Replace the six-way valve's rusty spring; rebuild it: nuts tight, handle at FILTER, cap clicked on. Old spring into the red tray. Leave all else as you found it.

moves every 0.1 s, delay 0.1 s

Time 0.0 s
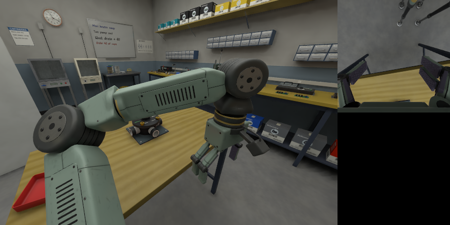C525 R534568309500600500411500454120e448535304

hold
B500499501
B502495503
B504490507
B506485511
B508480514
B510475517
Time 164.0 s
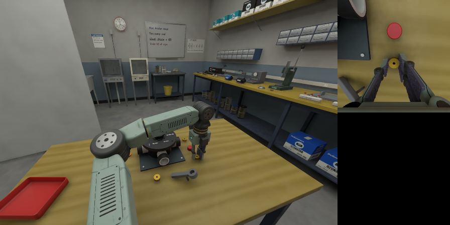C525 R535610361500600500594500533024e455564322

hold
R500500500500500500515
hold
hold
hold
hold
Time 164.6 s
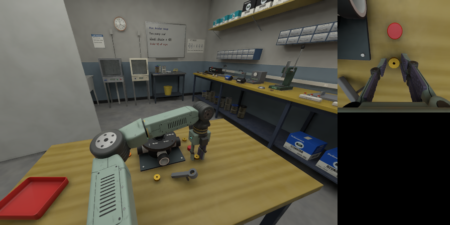C525 R535610361500600500594500533039e455564322

hold
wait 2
R500490500
R500479500500501500529
R499463500500510500500
R498454501500521500500
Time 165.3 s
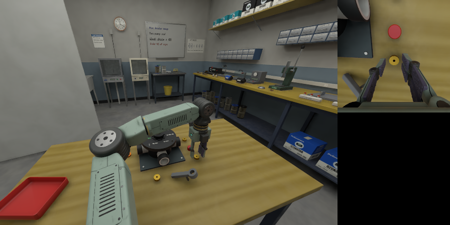C525 R535604361500600500595500531043e455562322

R494449502500529500500
R489447503500533500500e505473492
R482450506500534500500e501474490
R475453508500535500500e498481491
R466462511500535500500e493492493
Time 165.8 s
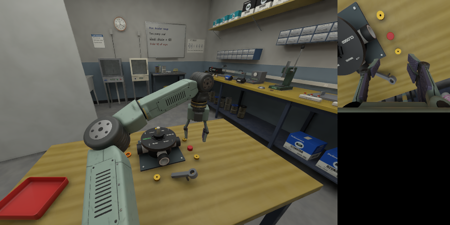C525 R529579363500600500598500478068e457550319

R457471513500535501500e487491489
R452484515500534501500e481493486
R450493516500534500500e479499488
R448500517500535500500e478505489
R448504516500535500500e479503488
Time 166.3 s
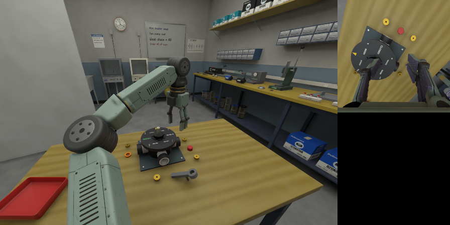C525 R509568369500600500571499430068e450547313

R452510515501531501500e479500485
R458518513501526501500e479504487
R474531508500516500500
R491540503
R499535501
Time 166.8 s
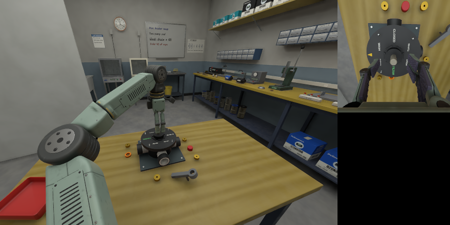C525 R486578376501600500529499404068e440550308

R501521500501500501475e494504496
R500509499e497497496
R500502499500500500500
R500500500
hold
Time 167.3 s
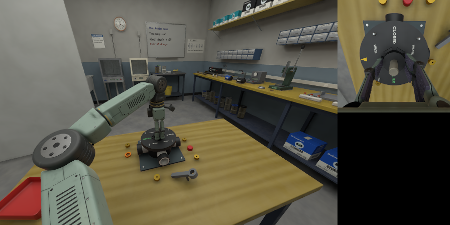C525 R486586376500600500529500404052e436553306

hold
hold
hold
hold
hold
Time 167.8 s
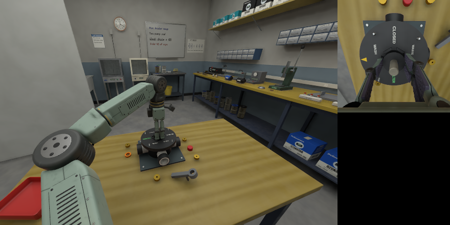C525 R486585376500600500529500404052e436553307

R500491500
R500481500
R501471500
R501468500
R500466500
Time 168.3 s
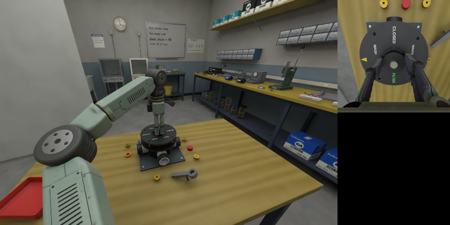C525 R486579376500600500529500404052e438550307

R498467498
R489474488
R477481478
R467489468
R463494464
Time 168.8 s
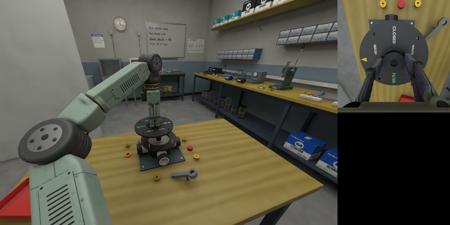C525 R480564370500600500529500404052e439543303

R461497461
R461498461e469502460
R461501462e471502458
R461505462e473502455
R464512464e477499450
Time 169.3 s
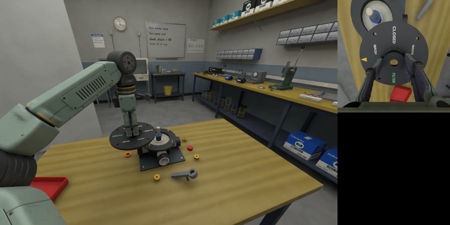C525 R461564350500600501529501404052e422545283

R466521465e478505451
R470531469e479514456
R474538475e484511458
R480545481e487513465
R486548485e488519474
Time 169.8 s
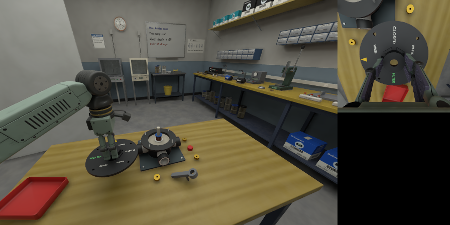C525 R445578335500600500529500404052e411548259

R490551490
R493550494
R497541496
R499531498
R500518500
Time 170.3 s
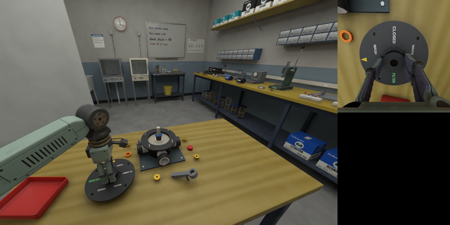C525 R441603331500600500529500404052e405560250

R500510500
R500503500
hold
hold
R500499500
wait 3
R500500500500500500516
hold
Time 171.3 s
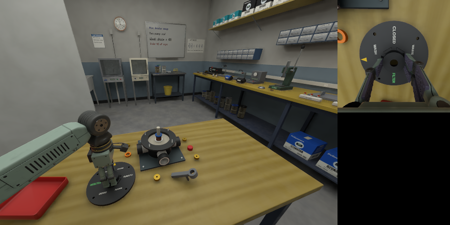C525 R441606331500600500529500404052e405562250

hold
hold
hold
hold
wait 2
R500491500
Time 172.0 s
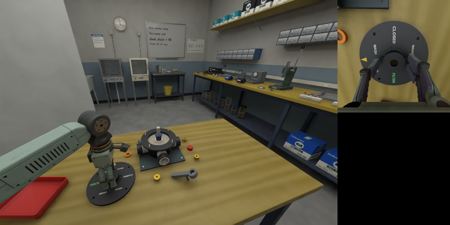C525 R441607331500600500529500404068e405562250

R500480500500500500482
R501464501
R504452504
R508447508
R513447513
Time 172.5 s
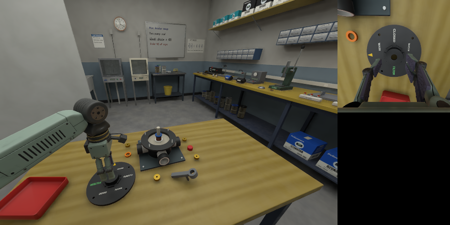C525 R442593331500600500529500404056e407556251

R520453520
R527459527
R534470534
R537480537
R540489540
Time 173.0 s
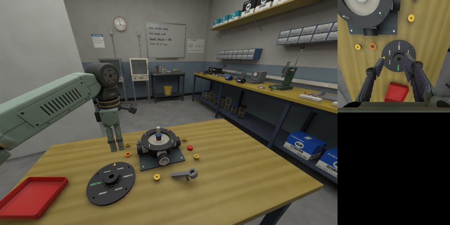C525 R453570343500600500529500404050e416542267

R540496540
R542500541
R541503541
R540505541
R538508539
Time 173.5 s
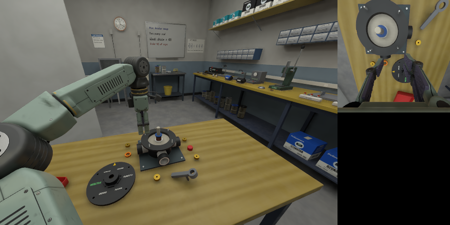C525 R474568363500600499529499404050e431537290

R529512529
R518513518
R507509509
R502504503
hold
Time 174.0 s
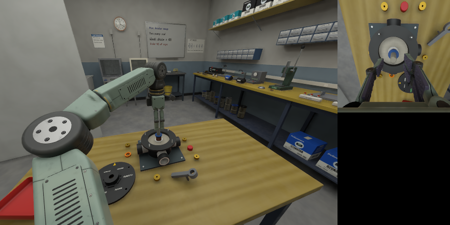C525 R486572376500600499529499404050e442539303

hold
R500509500
R500519500
R500528500
R500529500
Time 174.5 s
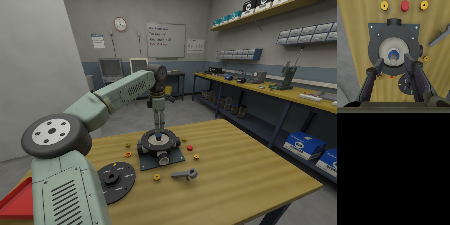C525 R487575376500600500529500404050e440541303

R500524500
R500515500
R500506500
hold
hold
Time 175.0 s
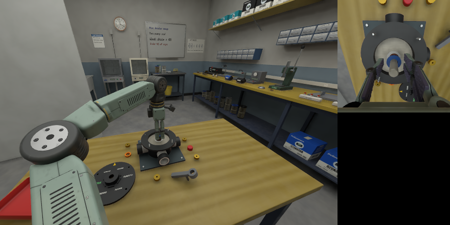C525 R487586376500600500529500404050e437545303

R500500500500500500478
hold
hold
hold
hold
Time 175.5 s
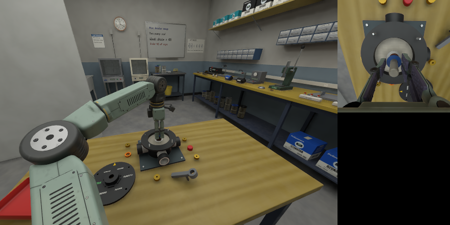C525 R486586376500600500529500404038e437545303

hold
hold
R500500500500500500493
R500500500500500500504
hold
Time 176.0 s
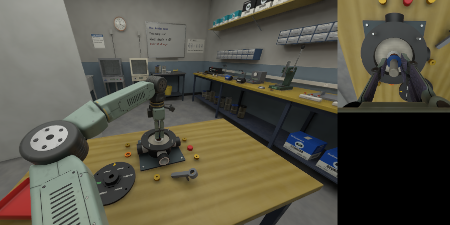C525 R486586376500600500529500404033e437545303

hold
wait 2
R500493500
R500484500
R501476500
R501472500
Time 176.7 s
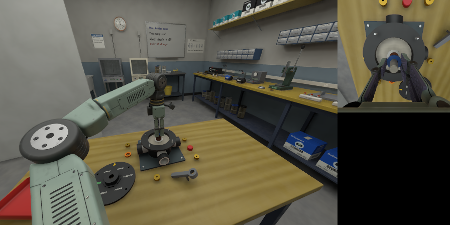C525 R486583376500600500529500404033e438544303

R500474500
R499480500
R500489500
hold
hold
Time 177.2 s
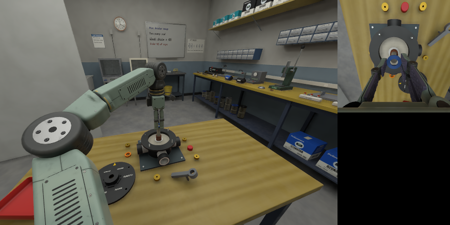C525 R487572376500600500529500404033e442540303

hold
R507495500
R518490501
R535489502
R549492503
R557498503
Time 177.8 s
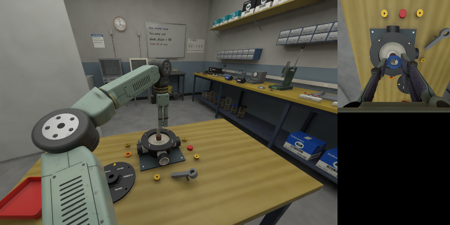C525 R494569376500600500529500404033e447538305

R557504503
R553517502
R546530502
R535543502
R525551502e502517511
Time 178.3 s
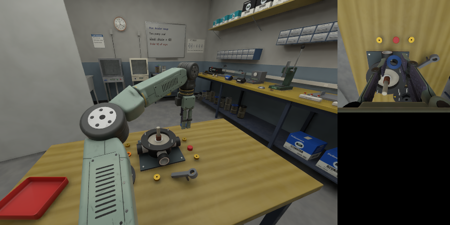C525 R519573377499600500529500404033e462539315

R516555501
R510555500
R504547500
R501535500
R500521500
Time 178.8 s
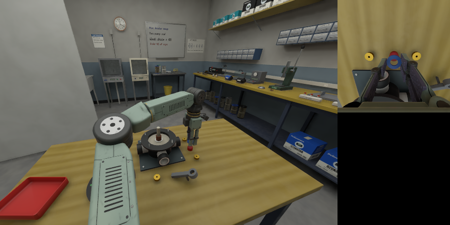C525 R529601378500600500529500404033e461549320

R500511500
R500505500
hold
hold
hold
R500500500500500500516
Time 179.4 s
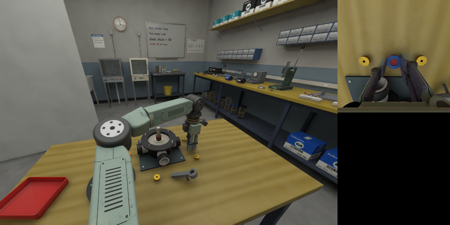C525 R529607378500600500529500404034e460552320

hold
hold
hold
hold
hold
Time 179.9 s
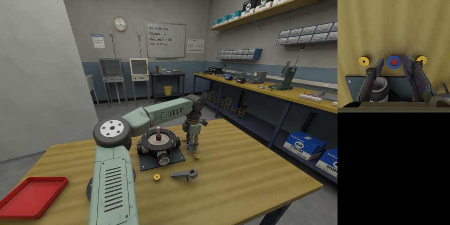C525 R529607378500600500529500404050e460552320

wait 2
R500493500
R500484500500500500495
R499468500
R498454500
R494444500
R488442499
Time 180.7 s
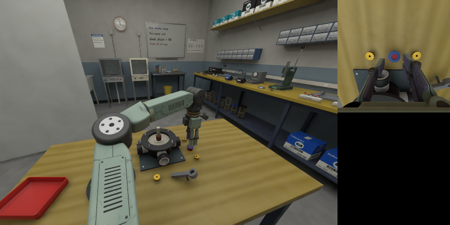C525 R529599378500600500529500404045e462547319

R480444499
R471450499
R459462499
R450476498
R443489497
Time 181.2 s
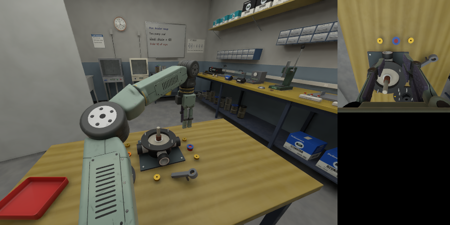C525 R517569378500600500529500404045e461537313

R442499497
R446512497
R452523498
R472535499
R489543500
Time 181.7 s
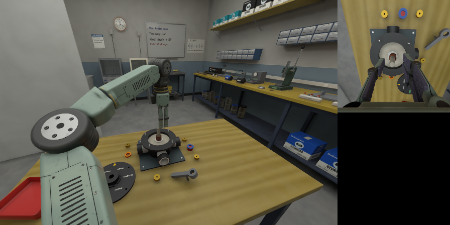C525 R489571376500600500529500404045e444539304

R500544500
R500540500
R501528500
R500517500
R500507500
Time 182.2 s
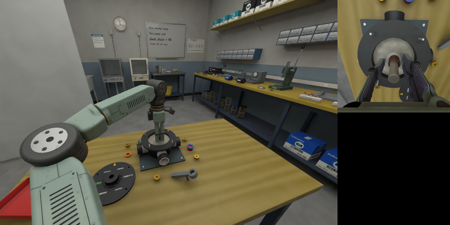C525 R487591376500600500529500404045e436547303

hold
hold
R500500500500500500477
hold
hold
hold
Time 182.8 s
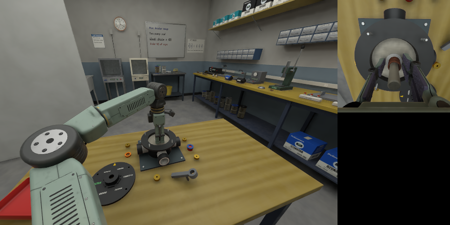C525 R487593376500600500529500404041e436548303

hold
hold
hold
R500501500500500500494
hold
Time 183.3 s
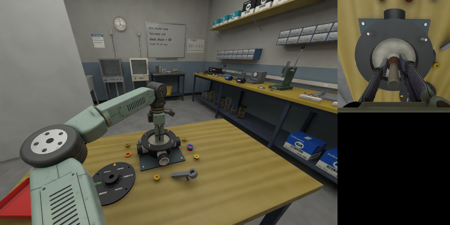C525 R487592376500600500529500404027e436548303

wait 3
R500497500
R500492500
R500485500
R500482500
R501487500
hold
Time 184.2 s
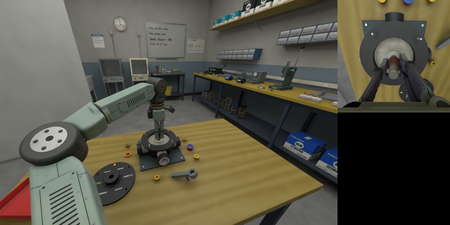C525 R487587376500600500529500404027e437546303

R500499500
hold
R500498500
R500489500
R500477500
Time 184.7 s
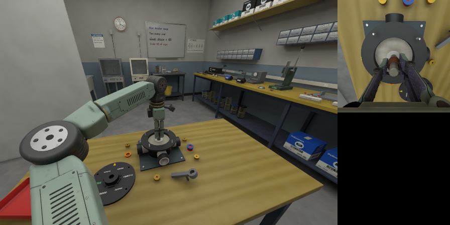C525 R487585376500600500529500404027e437545303

R501466500
R498462499
R487464493
R474468485e493484481
R460476477
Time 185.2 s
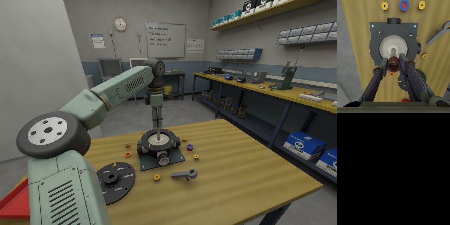C525 R483568374500600500529500404027e441539301

R454484473
R451491472
R449493471
R450495471
R449497472
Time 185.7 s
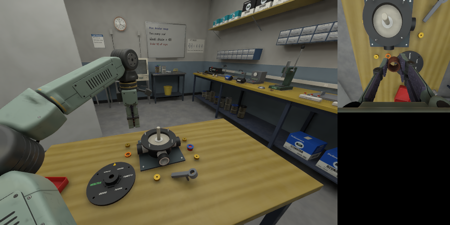C525 R462562362500600501529501404027e429536285

R450498472
R450499471
R450499471
R449500471
R450501472
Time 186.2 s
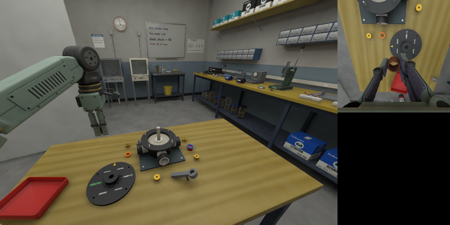C525 R433561345500600501529501404027e418539267

R451504472e490506470
R449506471e491506469
R451508472e492506471
R451512472
R451517472
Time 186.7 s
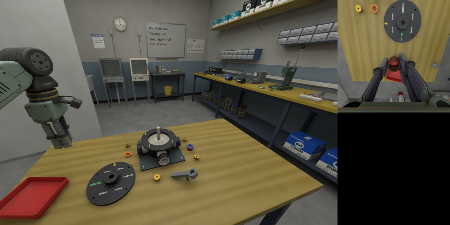C525 R410563332500600501529500404027e412543251

R454522473e497505472
R457527475e498505473
R461533477e495513476
R466541481e492522479
R475547486
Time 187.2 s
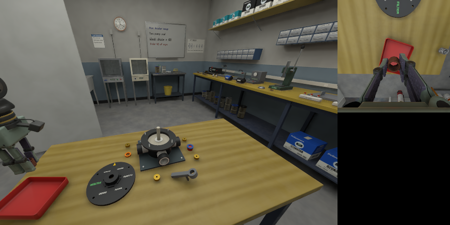C525 R385577317500600500529500404027e409549238

R482550490e495519482
R491542495e498508488
R497529498e500504491
R500514499500500500500e500503496
hold
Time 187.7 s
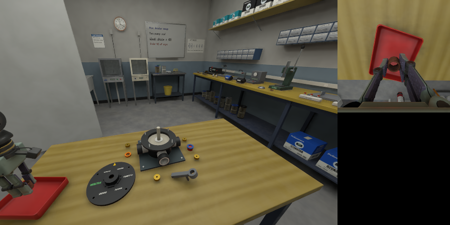C525 R379598314500600500529500404027e407556230

R500500500
hold
R499501500
R498507501
R497515502
R498523501
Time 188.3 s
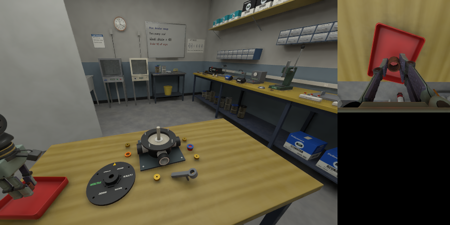C525 R378600314500600500529500404027e407557230

R499526500
R500521500
R500513500
R500506500
hold
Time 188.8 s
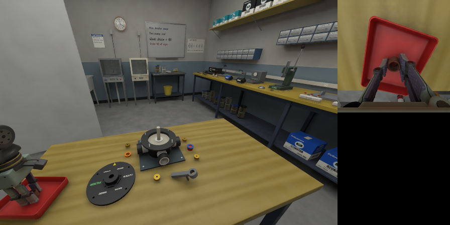C525 R378610314500600500529500404027e405562229

R500501500
hold
R500501500500500500518
hold
hold
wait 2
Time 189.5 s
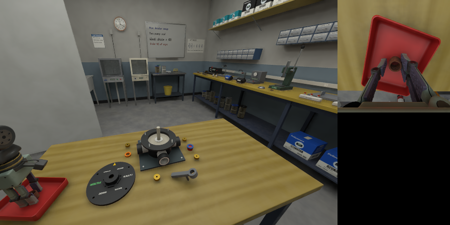C525 R378610314500600500529500404038e405562229

hold
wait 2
R500495500
R500488500
R500478500
R501473497
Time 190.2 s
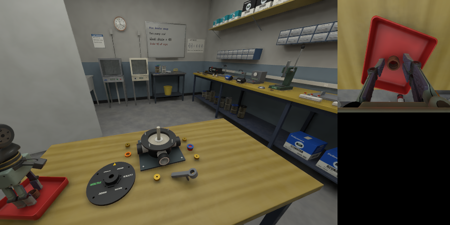C525 R378608314500600500529500404045e406561229

R508474483
R516479467
R521486455
R523492452
R524497450
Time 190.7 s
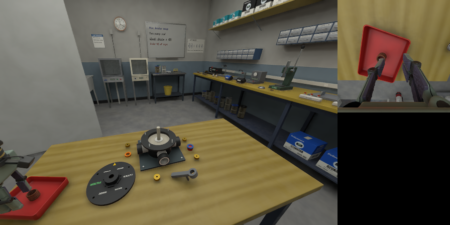C525 R383596303499600500529500404045e409556219

R525500450
R525501450
R524502451e530497453
R523504452e536490455
R523506453e536496457
